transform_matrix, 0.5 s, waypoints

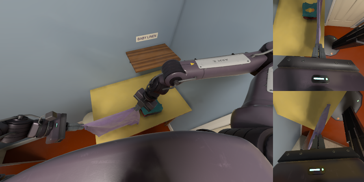R 324 -51 355, -3 46 -89, -79 -56 -26, 2. L 278 247 355, 9 -60 -79, -99 -16 0, 2. Base. Camera 123 -12 842, 54 -10 -83, -18 -98 0
right matrix: 0.617 -0.786 -0.030 0.324 -0.689 -0.559 0.462 -0.051 -0.380 -0.264 -0.887 0.355; gripper: 0.002
left matrix: 0.127 -0.988 0.093 0.278 -0.781 -0.157 -0.605 0.247 0.612 0.004 -0.791 0.355; gripper: 0.002
base: 0.000 0.000 0.000

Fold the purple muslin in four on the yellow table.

right matrix: 0.620 -0.784 -0.033 0.331 -0.685 -0.561 0.465 -0.049 -0.383 -0.265 -0.885 0.338; gripper: 0.000
left matrix: 0.122 -0.989 0.089 0.284 -0.782 -0.151 -0.605 0.248 0.612 0.004 -0.791 0.337; gripper: 0.000
